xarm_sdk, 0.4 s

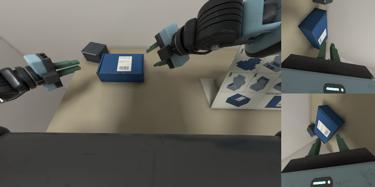R 511 -46 202, 48 48 -74, -52 -52 -68, 50. L 490 265 178, 75 -57 -33, 27 -20 94, 14. Base. Head 1 60. Camera 202 1 447, 51 1 -86, 1 -100 0
right.set_servo_cartesian([511.4, -46.1, 201.8, -137.4, 0.2, -44.9])
right.set_gripper_position(384)
left.set_servo_cartesian([489.5, 265.4, 177.8, 109.5, 0.5, 52.6])
left.set_gripper_position(111)
base.move(0.0, 0.0, 0.0)
head.move(0.7, 59.6)

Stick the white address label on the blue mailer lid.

finish()
